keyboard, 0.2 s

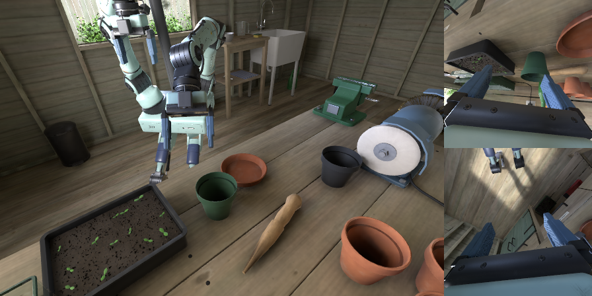R -273 158 729, 0 100 0, 99 0 -13, 94. L -90 288 429, 2 74 -67, 100 0 3, 94. Camera 411, -2 58 82, 100 4 0

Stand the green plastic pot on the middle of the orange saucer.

L> d2 s2
